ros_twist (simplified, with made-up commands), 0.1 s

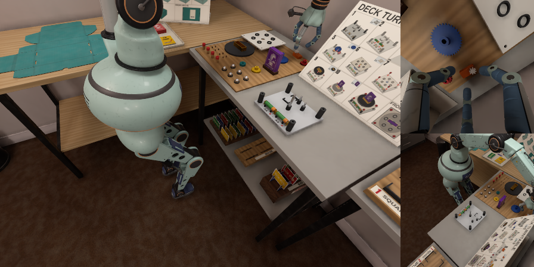R 646 -51 876, 2 9 -100, 93 35 5, 52, tips 0 -34 146, 29 17 146, -29 17 146. Base. Camera -155 -623 1278, 30 57 -77, 89 -45 2

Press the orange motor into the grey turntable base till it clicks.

twist: {linear: {x: 0.041, y: 0.024, z: -0.088}, angular: {x: 0.03, y: 0.00, z: 0.05}}
gripper: {position: 0.053}
thumb: {thumb_x: 0.000, thumb_y: 0.000, thumb_z: 0.000}
index: {index_x: 0.000, index_y: 0.000, index_z: 0.000}
middle: {middle_x: 0.000, middle_y: 0.000, middle_z: 0.000}
cmd_vel: {linear: {x: 0.000, y: 0.000}, angular: {z: 0.00}}
